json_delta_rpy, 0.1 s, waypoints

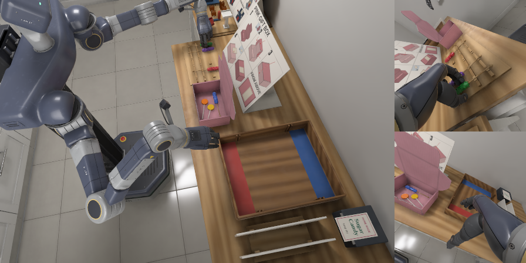R 495 -280 1054, -2 26 -97, 100 8 0, 96, tips 15 -12 123, 21 106 124, 4 106 125, -13 107 122, -28 104 102. L 589 400 879, 11 -9 -99, -2 100 -9, 29, tips 15 -25 124, 24 -69 126, 7 -69 125, -10 -40 66, -21 -39 60. Base. Camera 493 -647 1798, 0 47 -88, 99 -10 -5

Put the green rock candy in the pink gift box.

{"right": {"position": {"x": 0.0, "y": -0.2, "z": -0.1}, "rotation": {"roll": -0.2, "pitch": -0.2, "yaw": 0.0}, "thumb": {"thumb_x": 0.0, "thumb_y": 0.1, "thumb_z": 0.0}}, "left": {"position": {"x": 1.4, "y": 0.1, "z": -2.1}, "rotation": {"roll": 0.1, "pitch": 0.0, "yaw": 0.0}, "grip": 0.31, "thumb": {"thumb_x": -0.1, "thumb_y": 0.3, "thumb_z": 0.0}, "middle": {"middle_x": 0.0, "middle_y": 0.1, "middle_z": 0.0}, "ring": {"ring_x": 0.0, "ring_y": 0.0, "ring_z": 0.2}, "little": {"little_x": 0.5, "little_y": -0.5, "little_z": 0.2}}, "base": {"forward": -0.2, "left": 0.1, "turn_left": 0.0}}
